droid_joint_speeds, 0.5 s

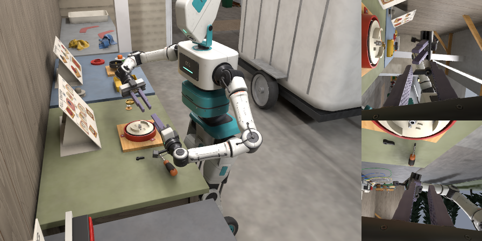R joints 70 45 -74 108 -55 48 -47, 401 34 1043, -13 89 -43, -99 -9 12, 26. L joints 16 55 -27 94 158 -73 7, 404 159 1037, 0 -98 18, 26 17 95, 39. Torso joints 377. Base. Camera 873 1316 1745, -40 -77 -50, -89 46 0

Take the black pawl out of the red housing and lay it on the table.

[-0.33, -0.07, 0.01, 0.15, 0.04, -0.65, 0.06, 0.79, -0.04, -0.22, 0.10, 0.10, -0.25, 0.11, 0.16, 0.78, 0.000, 0.000, 0.000, 0.000]
